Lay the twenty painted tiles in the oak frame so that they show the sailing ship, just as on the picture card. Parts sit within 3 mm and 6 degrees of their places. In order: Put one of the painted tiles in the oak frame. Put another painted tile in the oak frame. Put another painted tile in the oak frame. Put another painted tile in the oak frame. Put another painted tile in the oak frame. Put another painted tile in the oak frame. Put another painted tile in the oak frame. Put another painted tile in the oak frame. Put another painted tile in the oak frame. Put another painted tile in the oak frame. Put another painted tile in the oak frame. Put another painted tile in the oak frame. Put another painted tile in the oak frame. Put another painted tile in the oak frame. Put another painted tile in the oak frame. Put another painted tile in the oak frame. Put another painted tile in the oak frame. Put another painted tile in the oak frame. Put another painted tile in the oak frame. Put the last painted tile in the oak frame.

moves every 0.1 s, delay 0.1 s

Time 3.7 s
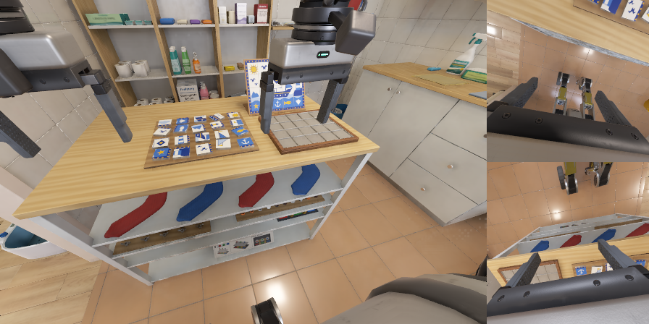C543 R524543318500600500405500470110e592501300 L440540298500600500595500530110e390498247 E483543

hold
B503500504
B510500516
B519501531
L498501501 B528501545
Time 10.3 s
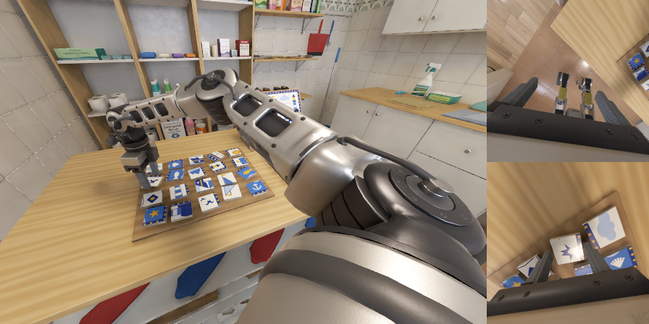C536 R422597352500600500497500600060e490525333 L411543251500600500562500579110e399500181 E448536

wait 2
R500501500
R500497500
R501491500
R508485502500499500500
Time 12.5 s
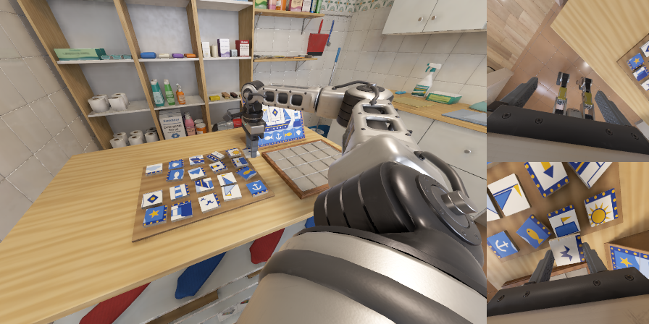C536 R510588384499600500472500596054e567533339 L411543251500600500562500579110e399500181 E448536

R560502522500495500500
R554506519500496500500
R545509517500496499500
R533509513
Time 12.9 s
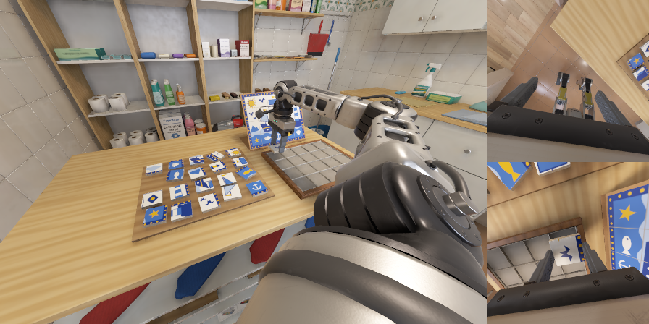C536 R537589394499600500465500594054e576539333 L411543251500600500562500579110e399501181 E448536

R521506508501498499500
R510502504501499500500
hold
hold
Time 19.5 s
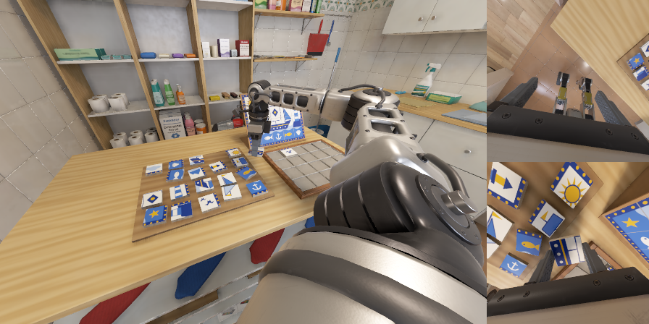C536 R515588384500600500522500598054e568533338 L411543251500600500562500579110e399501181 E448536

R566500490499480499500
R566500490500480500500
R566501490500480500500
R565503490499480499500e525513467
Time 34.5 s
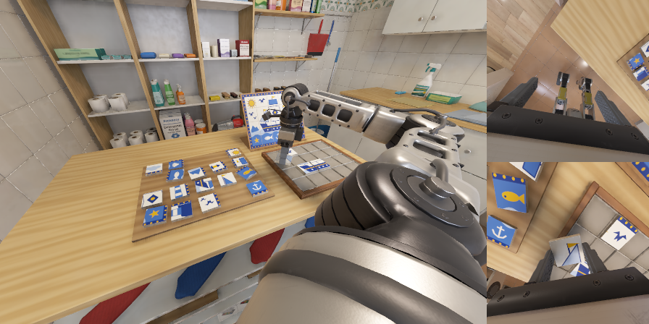C536 R538588373500600500544500590054e588542322 L411543251500600500562500579110e399501181 E448536

R527508519501538500500
R523507515501531499500
R516505512500523499500
R511503508500515500500
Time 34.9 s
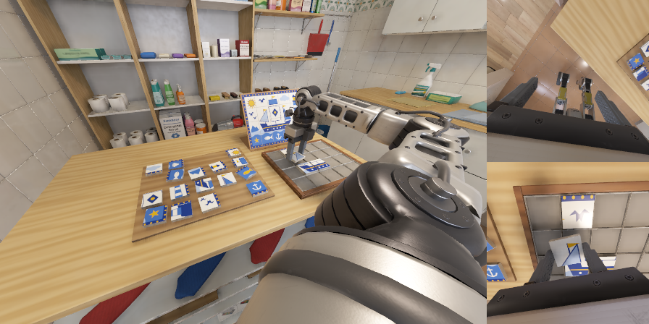C536 R550591381500600500586500551054e589542321 L411543251500600500562500579110e399501181 E448536

R505501504500507500500
hold
hold
hold
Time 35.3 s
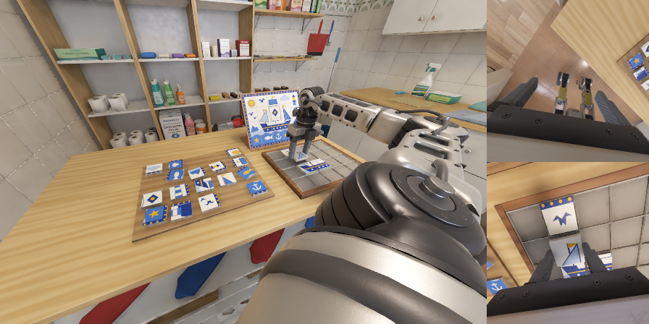C536 R553592384500600500593500538054e589542321 L411543251500600500562500579110e399501181 E448536

hold
hold
hold
R500500499
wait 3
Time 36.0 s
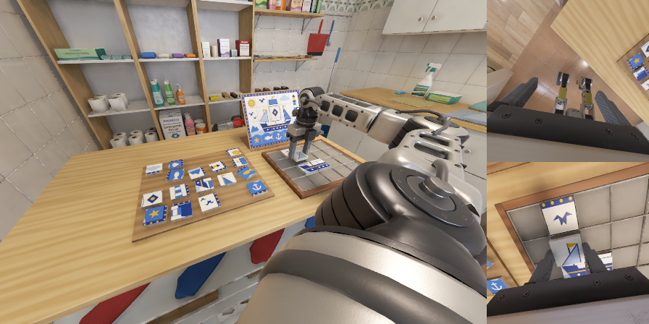C536 R553592383500600500592500538054e589542321 L411543251500600500562500579110e399501181 E448536

R500505499
R501509499500501500500
R501509499
R500507500
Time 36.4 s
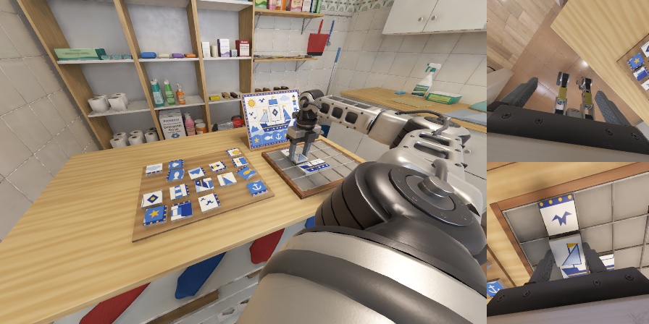C536 R553594383500600500593500538054e589542321 L411543251500600500562500579110e399501181 E448536

R499505500
R500503500500500500512e500504499
R500502500
hold
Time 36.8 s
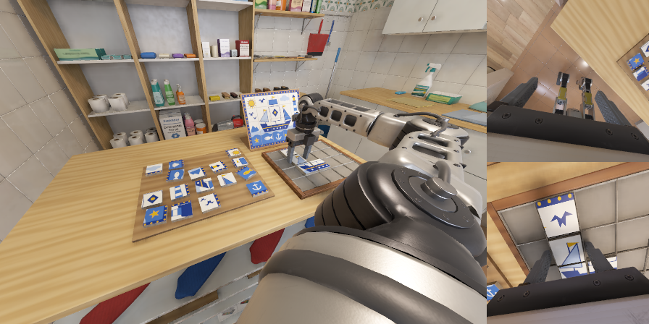C536 R553597383500600500593500538066e589543321 L411543251500600500562500579110e399501181 E448536

hold
R500499500
R500494500
R499489500
R491486499
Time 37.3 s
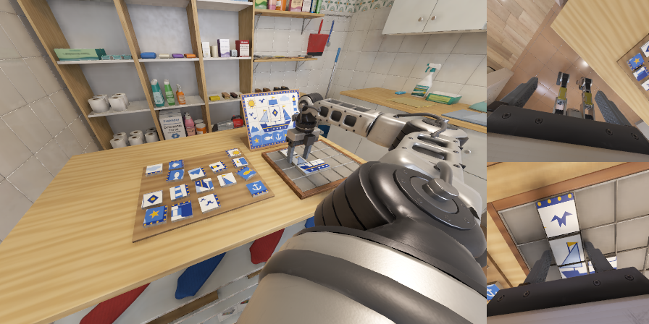C536 R553596383500600500593500537066e589543321 L411543251500600500562500579110e399501181 E448536

R482485499
R469486499
R457489498
R444494497
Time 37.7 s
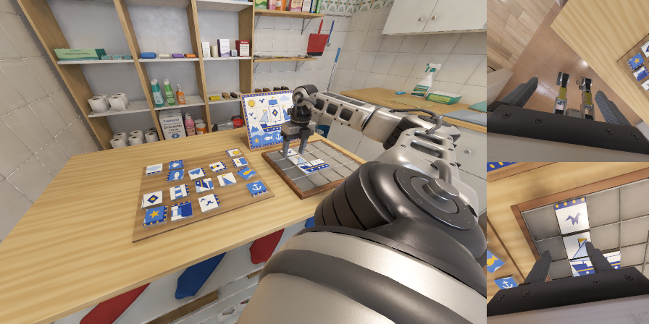C536 R545590383500600500593500537066e586542324 L411543251500600500562500579110e399501181 E448536

R436498496500501500500
R434500496
R434500496
R433500496500501501500
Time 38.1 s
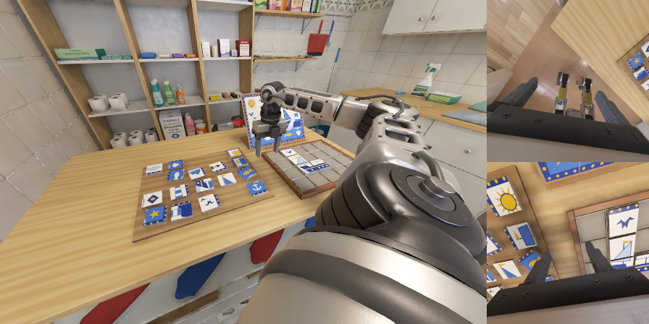C536 R518588381500600500593500537066e573537335 L411543251500600500562500579110e399501181 E448536

R433500497
R434500497e448490518
R434500497501501500500e444489514
R433499496e442492509
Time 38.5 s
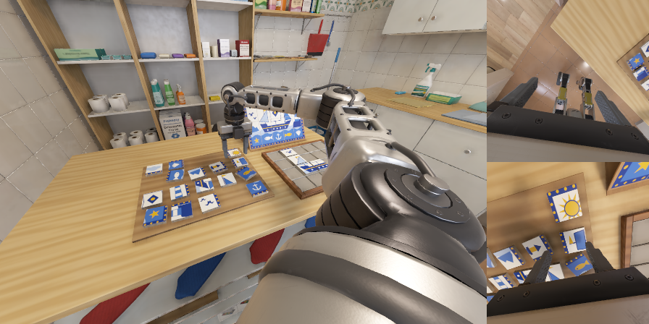C536 R489588379500600499593500536066e552533345 L411543251500600500562500579110e399501181 E448536

R433500496e439496504
R434504496e435500499
R435507497500501500500e432504492
R442509497e438506486
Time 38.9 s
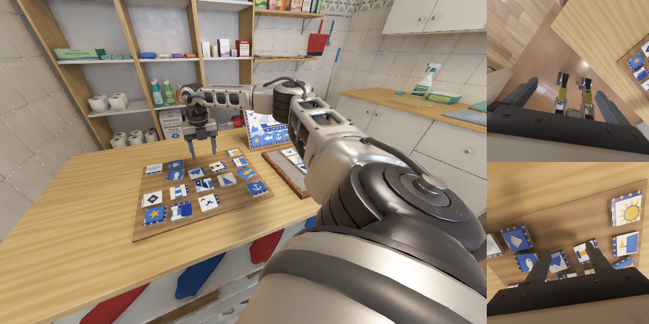C536 R459589378500600500594500535066e524531347 L411543251500600500562500579110e399501181 E448536

R451510497
R465509498
R477506499
R489503501
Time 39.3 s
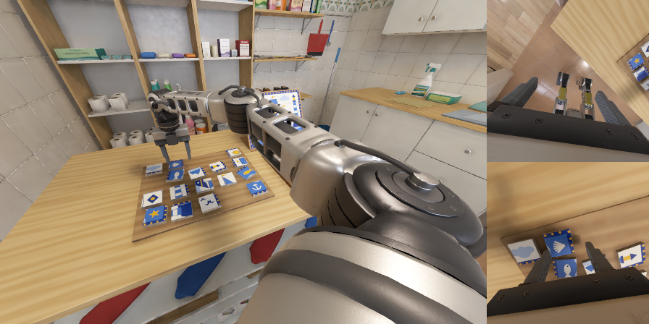C536 R437592376501600500594499534066e499534340 L411543251500600500562500579110e399501181 E448536

hold
hold
hold
hold
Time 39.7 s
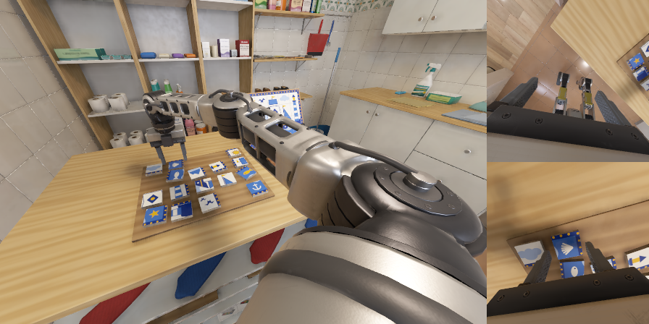C536 R434593376500600500594500534066e495535337 L411543251500600500562500579110e399501181 E448536

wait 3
R500500501
hold
R500500500
hold
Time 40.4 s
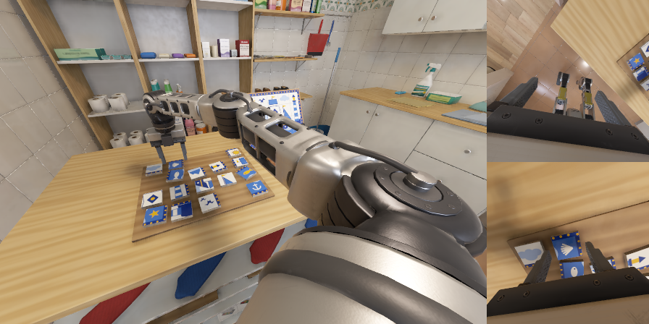C536 R434593377500600500594500534066e495535337 L411543251500600500562500579110e399501181 E448536

hold
R500508500
R500515501500501501500
R500514501
R500508500500500500479
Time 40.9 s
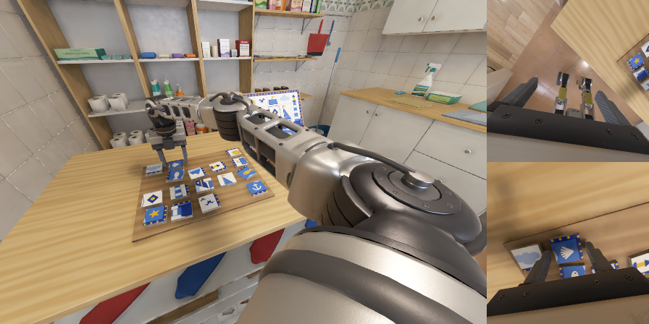C536 R434597377500600500594500533066e495536337 L411543251500600500562500579110e399501181 E448536

hold
hold
hold
R500499500
R500495500
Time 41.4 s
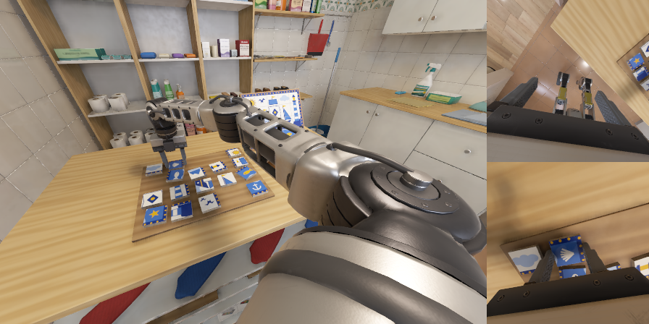C536 R434598377500600500594500533054e495537337 L411543251500600500562500579110e399501181 E448536

R501489500
R508486500500502500500
R517485500500505500500
R531484499500508500500
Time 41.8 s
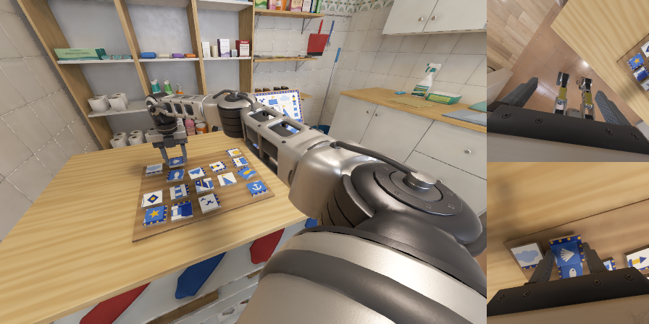C536 R437594377500600500595500531054e497535339 L411543251500600500562500579110e399501181 E448536

R543484498499511500500
R554488499499513500500
R561493499500515500500
R565497498500517500500
